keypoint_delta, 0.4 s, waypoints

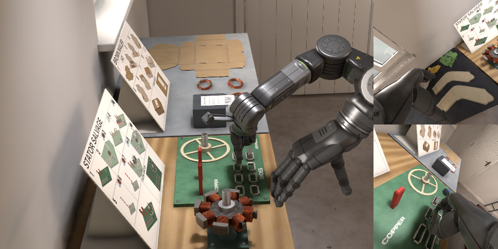R 99 870 1491, 0 100 -1, -4 1 100, 18, tips 15 24 124, 15 70 125, 7 45 63, -10 42 56, -22 42 51. L 183 579 865, 1 100 0, 100 -1 2, 96, tips 15 12 123, 21 -106 124, 4 -106 125, -13 -107 122, -28 -104 102. Base. Camera 939, -2 45 89, 100 5 0

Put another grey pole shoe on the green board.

R500513526498501518502500487t502516496i502483496m500500500r500500500l501499501 L500500500 B500500500
